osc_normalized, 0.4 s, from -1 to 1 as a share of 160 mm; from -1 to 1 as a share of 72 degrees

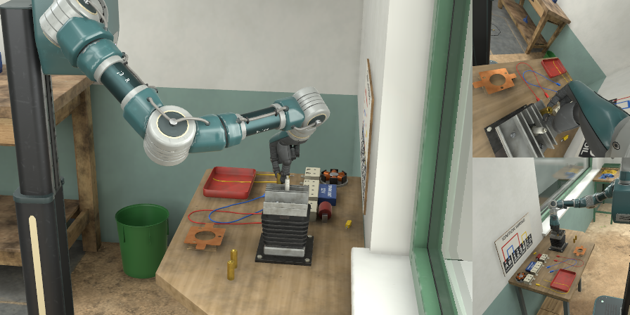R 525 -97 180, 1 0 -100, -40 92 -1, 5, tips 16 33 124, 17 61 126, 6 45 63, -10 43 56, -22 41 51. Base. Camera 474 -1678 829, -3 93 -36, 100 4 0

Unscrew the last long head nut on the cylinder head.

[-0.004, -0.003, 0.002, 0.001, 0.005, -0.675, 0.81, 0.006, -0.015, 0.001, 0.002, 0.017, 0.001, 0.000, 0.000, 0.000, 0.000, 0.000, 0.000, 0.000, 0.000, 0.000, 0.000, 0.000, 0.000]
